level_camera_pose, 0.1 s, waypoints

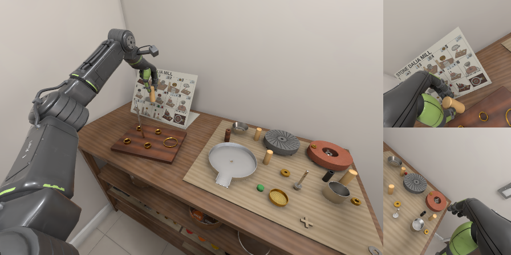R 479 202 225, 0 100 0, 37 0 93, 96, tips 15 -12 123, 21 106 124, 4 106 125, -13 107 122, -28 104 102. L -178 264 665, -1 100 -1, -31 -1 -95, 16, tips 14 -30 124, 24 -61 125, 7 -62 125, -11 -43 56, -22 -42 51. Base. Head 28 36. Camera 527, 0 58 81, 100 0 0
R620551306500600500537500593096t500500500i500500500m500500500r500500500l500500500 L455566416499600499469499405016t500500500i500500500m500500500r500500500l500500500 B500500500 E500500

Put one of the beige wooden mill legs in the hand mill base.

R620551306500600500539500592096 L445574419499600499480499402001t503479493i498511496m499511495r501501501l501501501
